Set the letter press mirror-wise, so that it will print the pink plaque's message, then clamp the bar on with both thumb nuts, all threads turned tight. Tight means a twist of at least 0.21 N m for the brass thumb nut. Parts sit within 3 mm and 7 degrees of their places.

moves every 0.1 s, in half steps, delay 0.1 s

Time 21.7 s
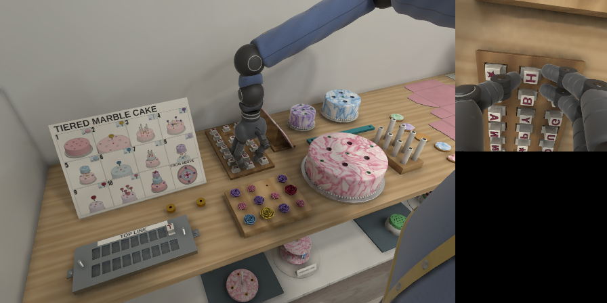C540 R514668441500600500408500460027t500475677i515524678m485524678e608538471

R501502496
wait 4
R501496497
hold
R501496497
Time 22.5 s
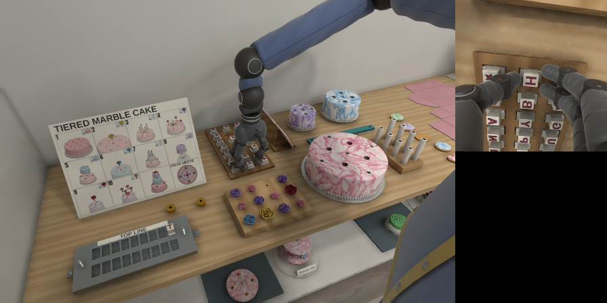C540 R514670441500600500408500460027t500475677i515524678m485524678e608538471

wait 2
Rt500505500i500495500m500495500
hold
Rt500505500i500495500m500495500
Rt500502500i500495500m500495500
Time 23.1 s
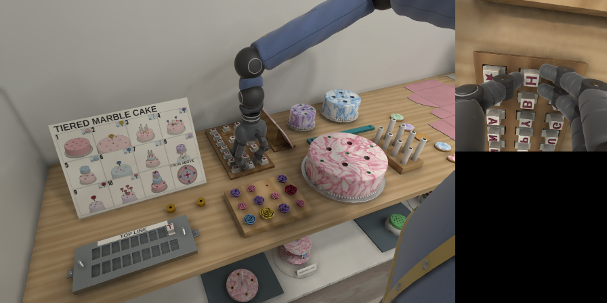C540 R514669441500600500408500460019t500478677i515520678m485520678e608538471

Rt500500499i500495500m500499500
Rt500503499i500499499m500499499
Rt500506498i500498499m500497499
Ri500499499
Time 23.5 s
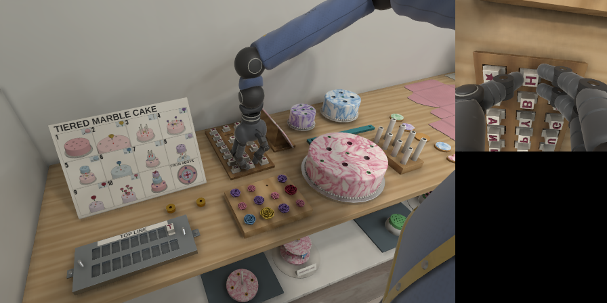C540 R514669441500600500408500460018t500478677i515518678m485519678e608538471

Ri500498499m500497499
hold
Ri500497499
hold
R501488497
R499470496m500496499
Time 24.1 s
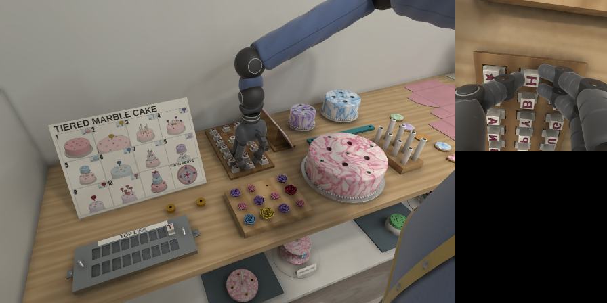C540 R514669441500600500408500460017t500480677i515518678m485519678e608538471

R492452488502488499500e492476501
R482442478502470499500e484470501
R470444466499444498500e466472500
R460458456499416498500t500505499i500496499e451478499
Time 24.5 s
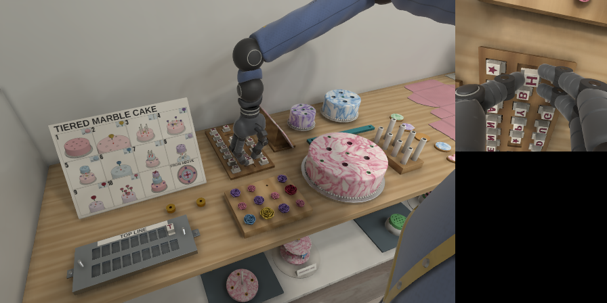C540 R512661439500600501413500451017t500480677i515518678m485519678e606534471

R452474448500398500500t500506498m500495498
R450488445500392500500
R450494445500392500500e428490492
R450498445498392501500e428488492
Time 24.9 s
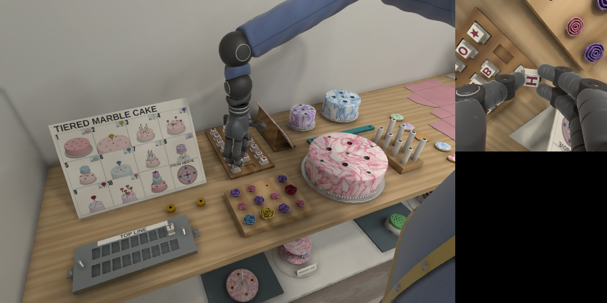C540 R502655429500600500464500407016t500480677i515518678m485519678e594530470

R450496443498392501500e429486489
R450498443498392501500e425492484
R450496445500392500500
R450498445500392500500
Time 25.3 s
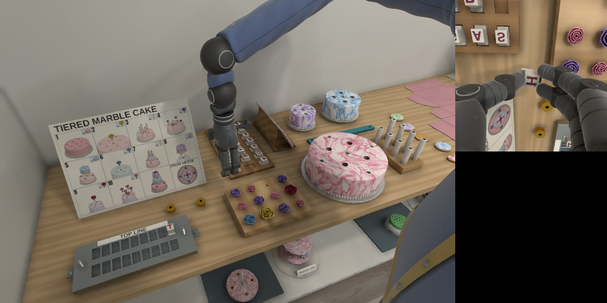C540 R492655418500600499542499409016t500480676i515518678m485519678e578527468

R449496445500394500500e420486475
R448498443500392500500e420484473
R450496443500390500500e424480472
R450496445500392500500e427482471
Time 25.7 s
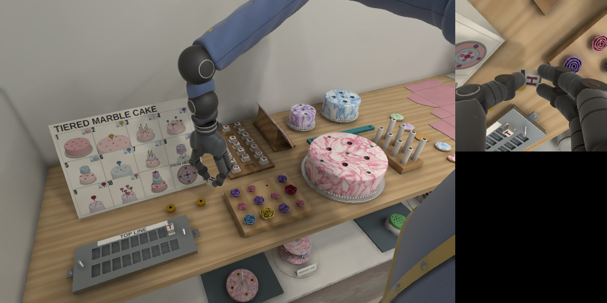C540 R481656407501600500594499466016t500480676i515518678m485519678e560524462

R450496445500392500500e423482464
R448496443500392500500e424484461
R450498443500390500500e426480459
R450496445500390500500e429478458
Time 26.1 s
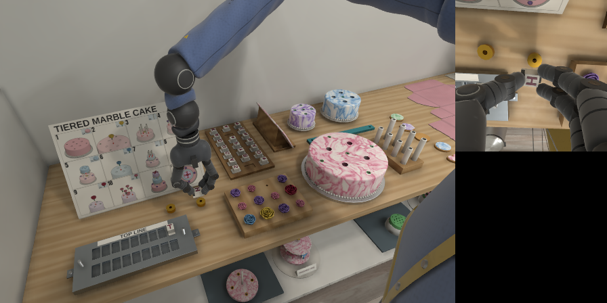C540 R470655395502600501590498544016t500480676i515518678m485519678e543519455

R449496445500392500500e431476455
R450498443500392500500e432480453
R450500443500392500500e433476448
R450502445501392502500
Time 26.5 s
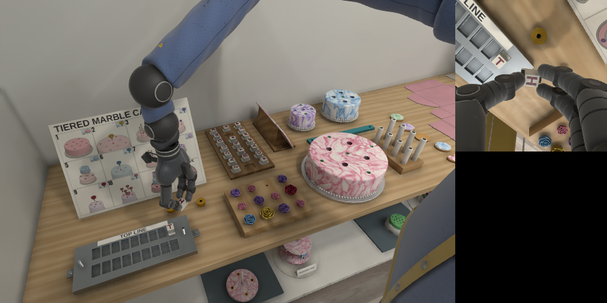C540 R459655384501600502531497595016t500480676i515518678m485519678e527514444

R452512448501404502500
R457526453500428500500
R469538462500458500500
R482542478501482502500
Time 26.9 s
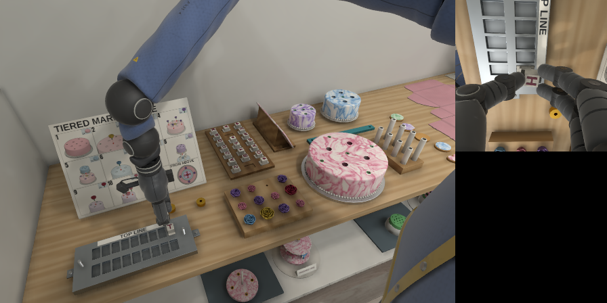C540 R448659373500600503464497593016t500480676i515518678m485519678e513511433

R495530491
R501512496
R501500496500500500500
hold
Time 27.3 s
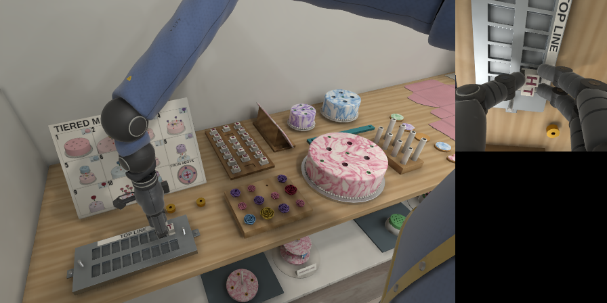C540 R446666370499600503457497590016t500480676i515518678m485519678e510516430

hold
hold
hold
hold
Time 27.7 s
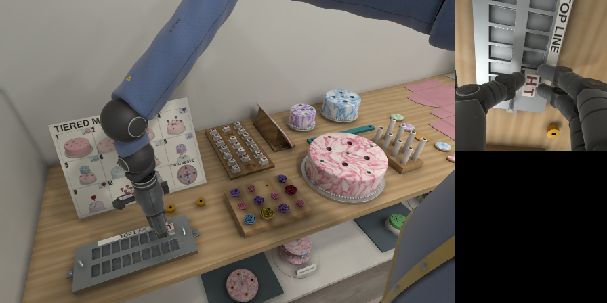C540 R446666370499600503457497590016t500480676i515518678m485519678e509516430

R501500497501502502500
R499502498
R501504496500502500500
R501506496
R501510497
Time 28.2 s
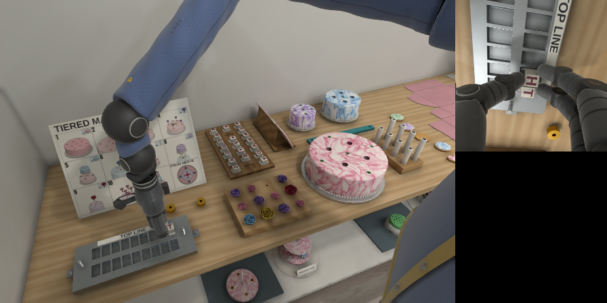C540 R446666370499600503458497591016t500480676i515518678m485519678e509517430

R499508498
R499504498
hold
hold
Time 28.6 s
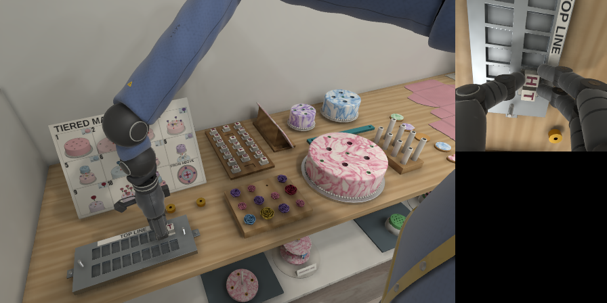C540 R446668370499600503458497591016t500480676i515518678m485519678e509518430

hold
Rt500503499i500498499m500498499
Rt500499500i500499500m500499500
R501496497t500498500i500502500m500501500
Rt500497500i500503500m500503500
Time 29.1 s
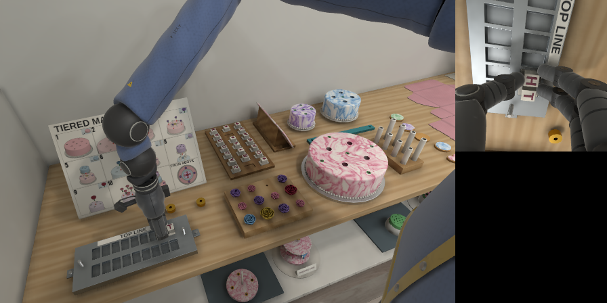C540 R446668370499600503458497591018t500479677i515518678m485519678e509518430

Rt500497500i500505500m500504500
Rt500497500m500504500
Ri500503500m500502500
hold
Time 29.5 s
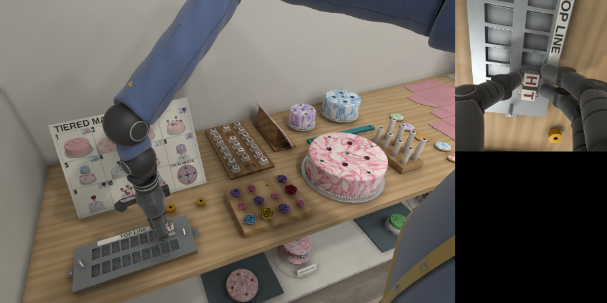C540 R446668370499600503458497591026t500475677i515523678m485524678e509518430

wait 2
R501490497
R504474501
R514458512500510500500
R531448530500526500500
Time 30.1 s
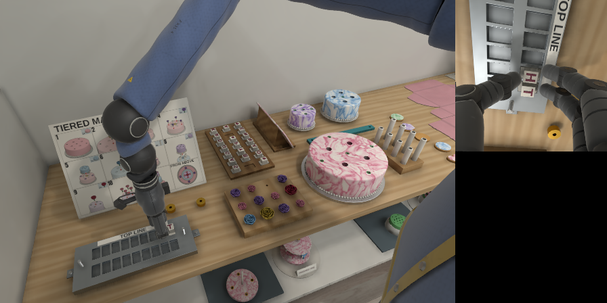C540 R446665371499600503459497591027t500475677i515524678m485524678e510517431

R548456552500552500500
R560474567500580500500e572500561
R568490575499600498500
R570496578499608498500
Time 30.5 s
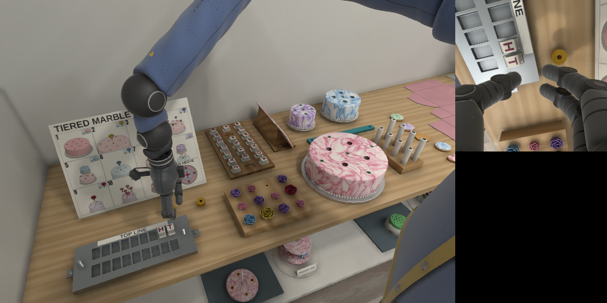C540 R457658383500600503503497600027t500475677i515524678m485524678e522513441

R572500578499608498500
R570498578500606500500e599524558
R572498578500608500500e601520553
R571496576500608500500e604522548
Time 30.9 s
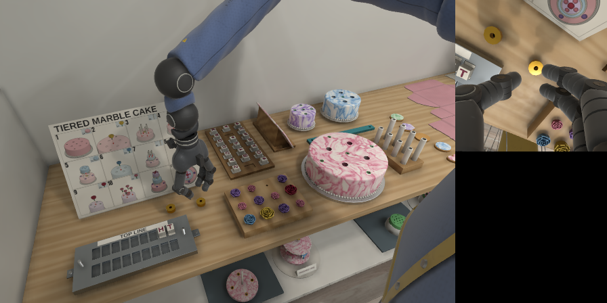C540 R472658400501600501573498568027t500475677i515524678m485524678e543518455

R572496578500608500500e607524543
R570498578500608500500e610520540
R561496583500608500500
R550498589502606499500
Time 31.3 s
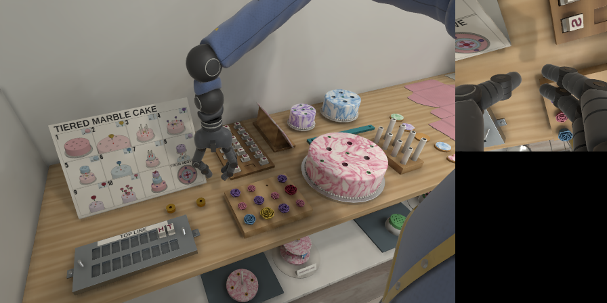C540 R487657418501600499600499495027t500475677i515524678m485524678e567522465

R537500595502606499500
R523496602502608499500e572516514
R511498604502608499500e554514510
R500496605502608499500e540516508
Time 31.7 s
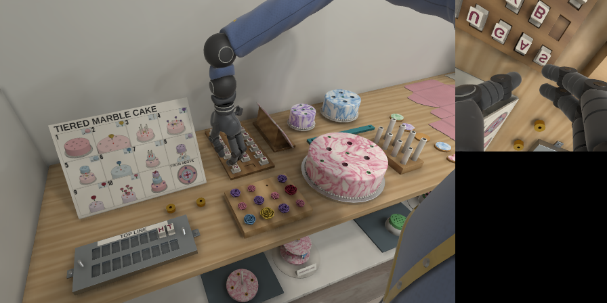C540 R494658439501600499566499425027t500475677i515524678m485524678e585525469

R495496602502606499500e527518504
R496498604502606499500e518516505
R494496605503608501500e512516505
R495496607504608501500e507520502
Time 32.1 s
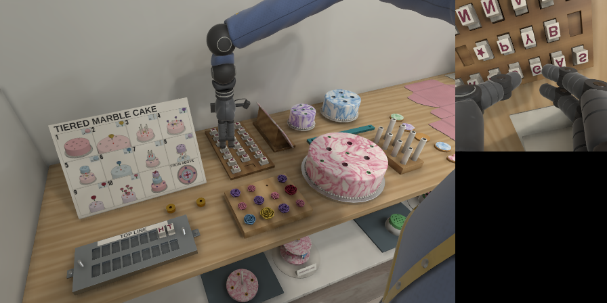C540 R493658462500600499494499400027t500475677i515524678m485524678e592528470

R496496604504606499500e499520498
R497498602502606499500e491520499
R495498601503596501500
R497508595502578499500
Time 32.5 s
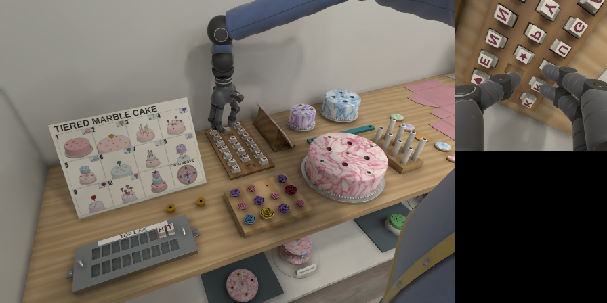C540 R492658485500600499425500434027t500475677i515524678m485524678e593531470

R498516578502550499500
R498524551504522501500
R498524526
hold
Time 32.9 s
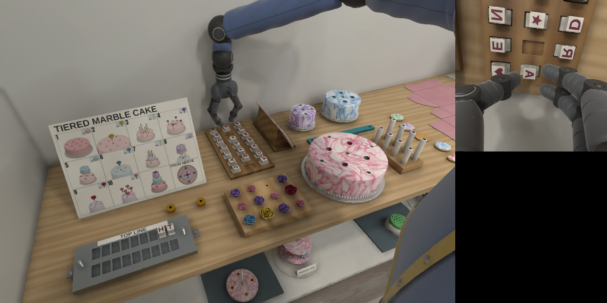C540 R492662500500600500408500460027t500475677i515524678m485524678e589536470

hold
hold
R501496497500500500500
hold
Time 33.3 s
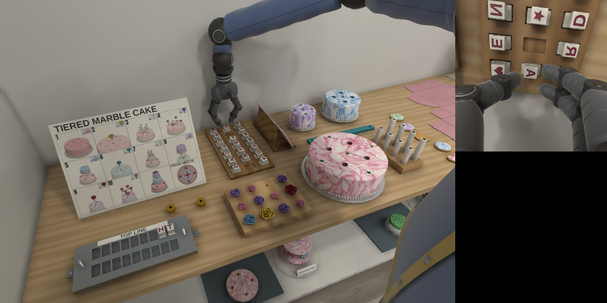C540 R492663500500600501408500460027t500475677i515524678m485524678e589537469

hold
R501508496
R502518493
R503522495
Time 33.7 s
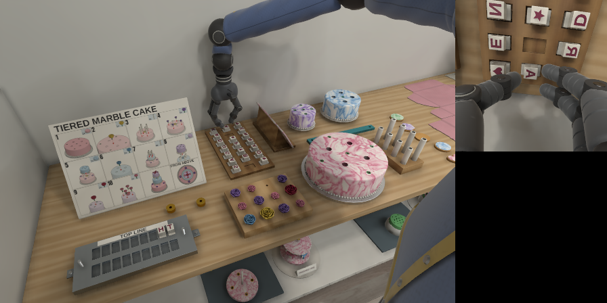C540 R492665500500600500408500460027t500475677i515524678m485524678e588537469

R503518497
R503514495
R501508496
R499502496
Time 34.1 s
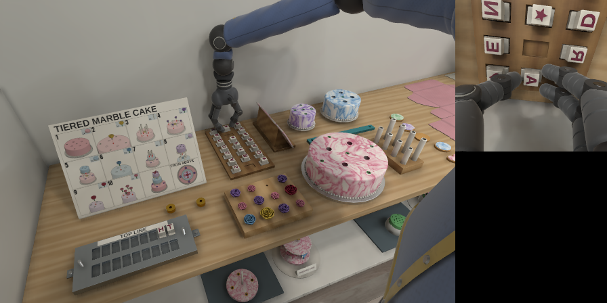C540 R492669500500600500408500460027t500475677i515524678m485524678e588540469

hold
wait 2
Rt500505500i500495500m500495500
hold
R499496498t500505500i500495500m500495500
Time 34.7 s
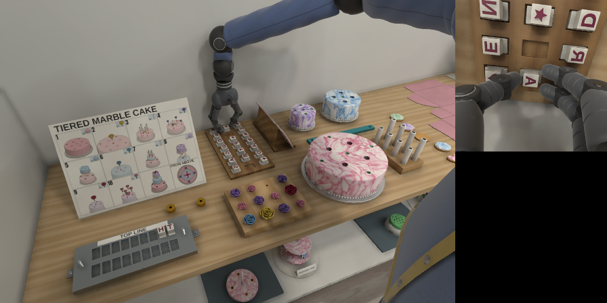C540 R492670500500600500408500460025t500476677i515523678m485523678e588540469

Rt500505500i500495500m500495500
R501496497t500500499i500495500m500500499
Rt500503499i500499499m500498499
Rt500506497i500497498m500496498
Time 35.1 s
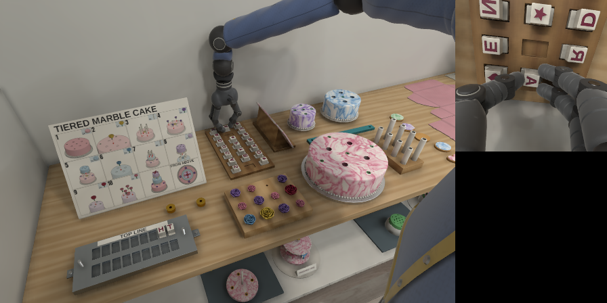C540 R492670500500600500408500460017t500479677i515518679m485519679e588540469

Rt500506498i500498499
Rm500496499
Rt500504499
Ri500497499
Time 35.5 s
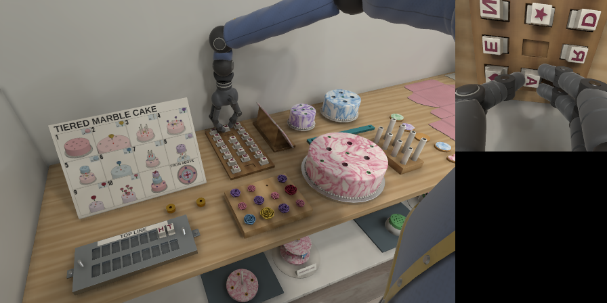C540 R492670500500600500408500460016t500480676i515519678m485519678e588540469

hold
R501488496
R500472494
R501454485500492500500
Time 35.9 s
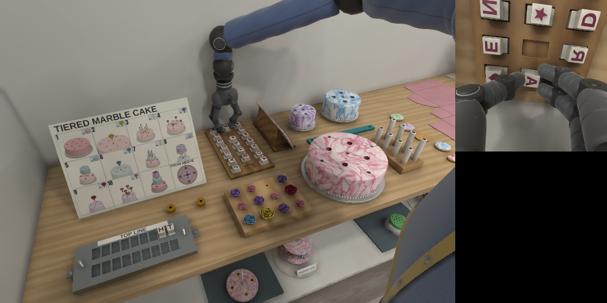C540 R492669500500600500408500460016t500480676i515518678m485519678e588540469

R501438472500482500500
R502440447499458498500e507466502
R499452418499426498500e507464502
R498472398497406499500t500505499e503476501
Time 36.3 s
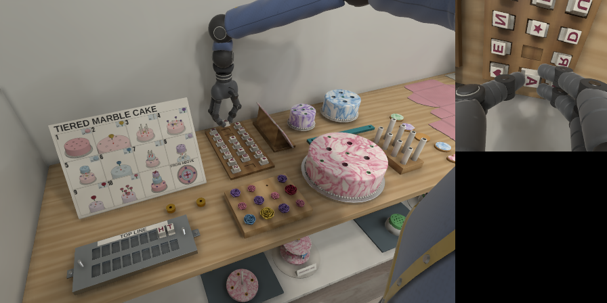C540 R492658494500600500416500446016t500480676i515518678m485519678e591534470

R500488389497398499500t500505498i500496498m500495498e500486500
R500490389498398501500t500506498e496482499
R501498388498398501500e490486501
R501496386497398499500i500497499m500495499
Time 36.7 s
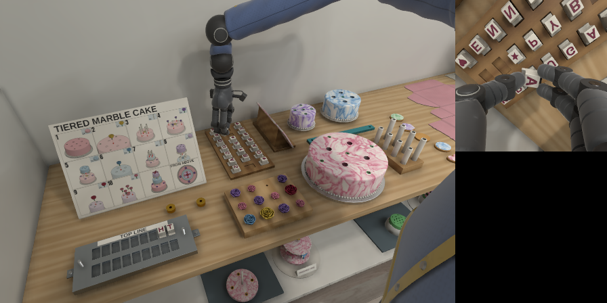C540 R492655472500600500472500404016t500480676i515518677m485519678e593529470

R501502386499398498500
R497496387498398501500
R500496389497398499500e467486496
R497496387497398499500e456482493
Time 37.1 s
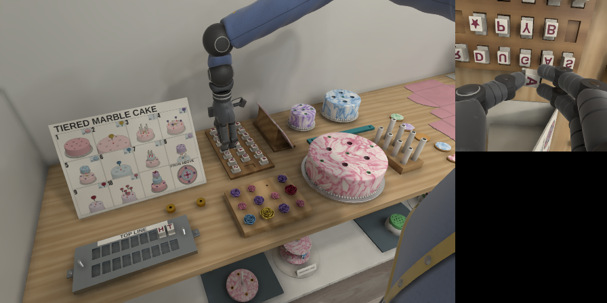C540 R491655449500600500546500411016t500480676i515518677m485519678e588526470

R487496389497398499500e444486489
R477498392499398498500e430492485
R463498399499398498500e418490480
R446494404498398501500e407484473
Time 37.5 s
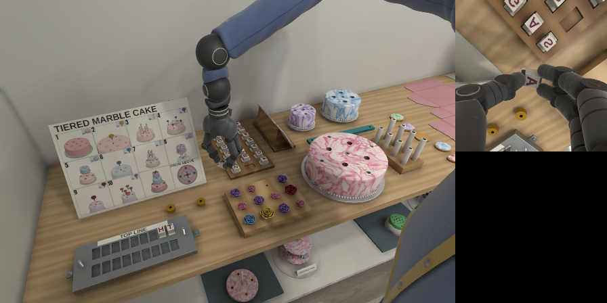C540 R489656426501600501594499467016t500480676i515518677m485519678e576523467

R437500409497398499500
R430498415500398500500
R427496418500398500500
R427496418500398500500e397482449
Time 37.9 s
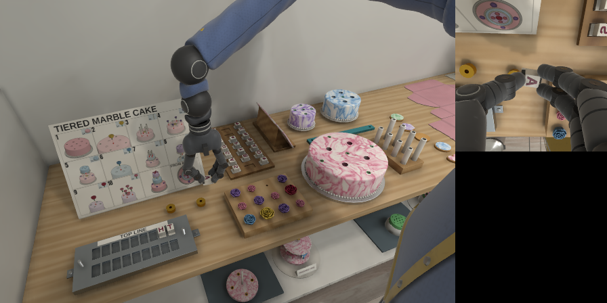C540 R476655407502600501591498540016t500480676i515518677m485519678e554519460

R427496417500398500500e397478443
R427496417500398500500e400480438
R425498417500396500500e406484436
R427500418500398500500e411482432
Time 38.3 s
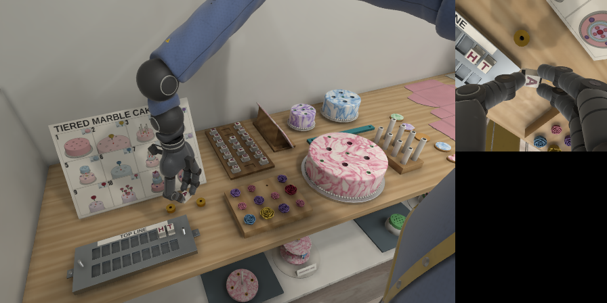C540 R460655390501600502539497592016t500480676i515518677m485519678e531515447

R428502420500398500500e414488429
R434512427498414501500e426494436
R449530441499444503500
R467542458501470502500
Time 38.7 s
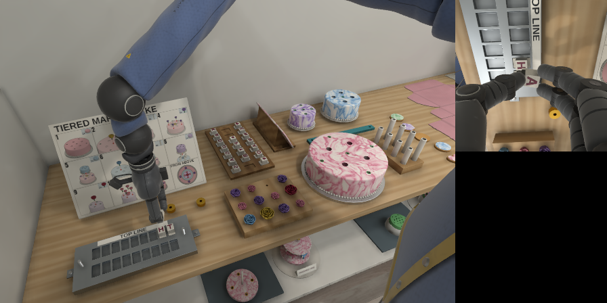C540 R445657373501600502469498595016t500480676i515518677m485519678e512511432

R482538478501488502500
R493528492
R501512497t500505498
Rt500503499i500499500
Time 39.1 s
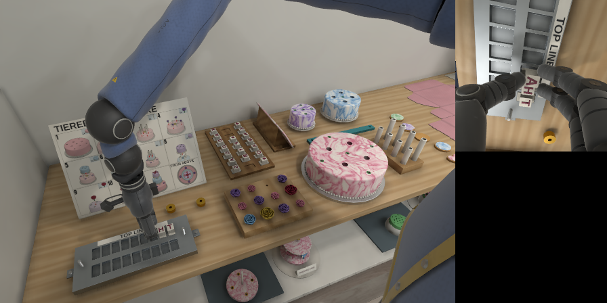C540 R440665368500600502456498590016t500480676i515518677m485519678e506516426

R501496497m500496498
hold
hold
hold
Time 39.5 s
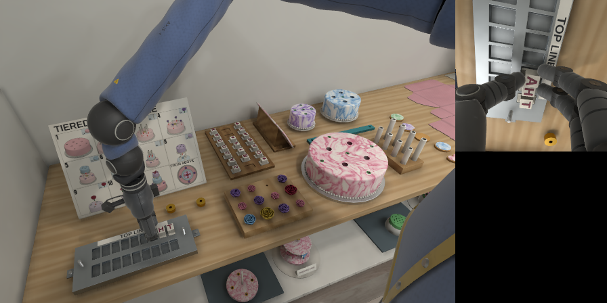C540 R440665368499600502456498590016t500480676i515518678m485519678e506517426

R501502496501496497500
R501504496501494496500
R499506496
R499508498
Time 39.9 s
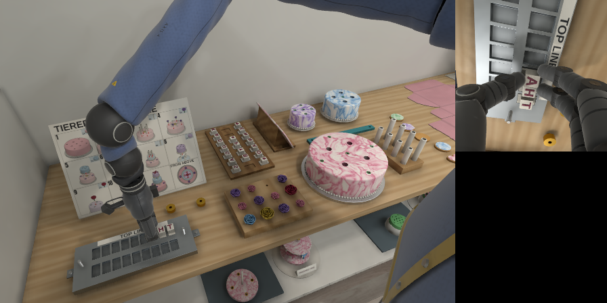C540 R440666367501600502454498589016t500480676i515518678m485519678e505517425

R501510497502500499500
R501508497
hold
R501500496
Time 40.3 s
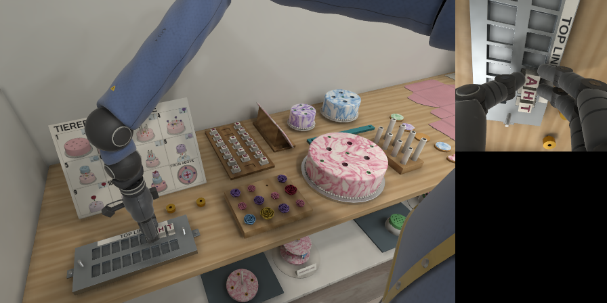C540 R440669368501600503454498589016t500480676i515518678m485519678e504518424

hold
hold
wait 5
Rt500502500m500498500
Rt500499500i500499500m500499500
